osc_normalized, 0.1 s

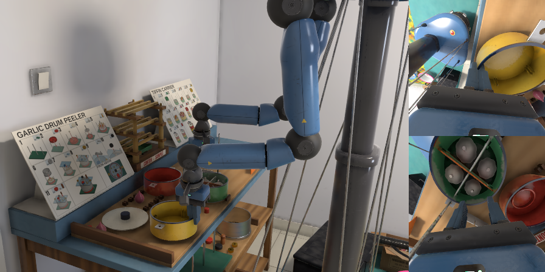R 452 -87 887, -2 0 -100, 67 74 -1, 47. L 313 255 859, 0 -18 -98, 100 1 0, 4. Base. Camera -168 1253 1480, 40 -87 -30, -91 -42 3

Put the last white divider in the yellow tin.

[0.076, -0.042, 0.024, 0.041, 0.059, 0.144, 0.49, 0.063, -0.063, 0.110, -0.017, -0.036, -0.006, 1.00, 0.000, 0.000, 0.000]
